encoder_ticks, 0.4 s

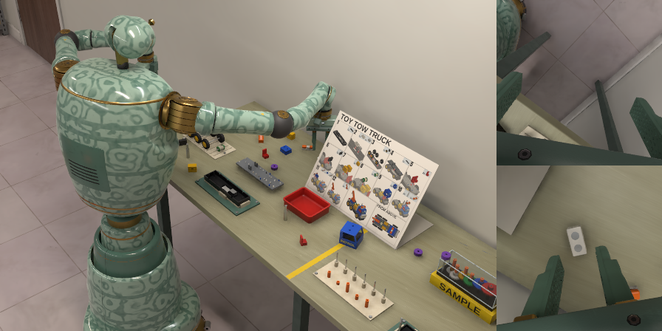R joints 76 48 -63 52 107 -117 12, 559 -493 69, -13 -7 -99, -46 89 0, 34. L joints 98 52 -90 109 123 -108 13, 479 243 151, 0 0 -100, 98 19 0, 110. Torso joints 276. Base. Camera -1275 -1296 1410, 69 42 -58, 52 -86 0
2918,2595,1335,2645,3270,718,2190,34,3160,2638,1027,3287,3446,815,2194,110,276,0,0,2048

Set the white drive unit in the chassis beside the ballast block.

2870,2586,1343,2616,3214,804,2128,26,3160,2638,1027,3287,3446,815,2194,110,276,0,0,2048
